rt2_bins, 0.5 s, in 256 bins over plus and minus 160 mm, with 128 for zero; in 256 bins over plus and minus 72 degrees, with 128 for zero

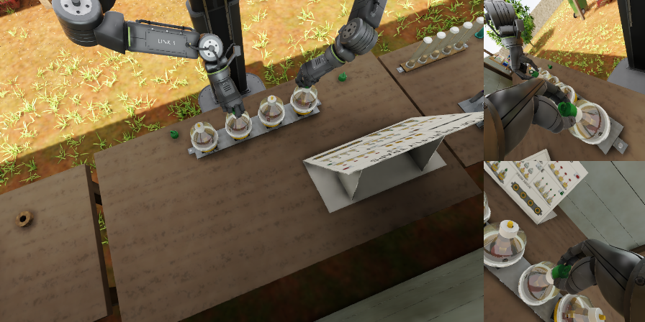R 504 -109 155, -1 -1 -100, 99 12 -1, 19, tips 12 23 104, 21 55 105, 5 55 105, -8 35 47, -18 34 43. L 504 139 154, 0 0 -100, 29 96 0, 20, tips 13 -23 104, 20 -56 105, 5 -55 105, -8 -35 47, -18 -35 43. Base. Camera 957 -201 841, -38 6 -92, 35 93 -8

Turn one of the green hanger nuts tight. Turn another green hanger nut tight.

0 127 128 128 128 128 112 239 129 129 128 128 128 128 128 128 128 128 129 127 128 129 128 128 128 128 128 129 112 240 127 132 129 128 126 128 128 127 129 127 127 127 128 128 128 128 128 128
